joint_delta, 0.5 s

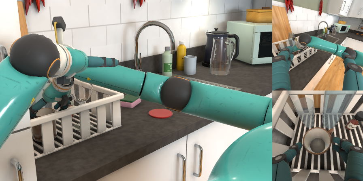R joints 119 17 -50 37 -135 74 -51, 782 28 98, 65 4 -76, 7 -100 1, 83, tips 0 -51 146, 12 50 147, -12 50 147. L joints 85 70 -3 128 -94 66 -59, 475 95 315, 60 -76 -26, -78 -63 6, 126, tips 0 75 145, 12 -74 147, -12 -74 147. Torso joints 386. Camera -115 504 471, 68 -67 -29, -70 -71 -1

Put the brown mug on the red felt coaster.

R501476496440500459480507t500496500i500503500m500503500 L499500501500500500499500
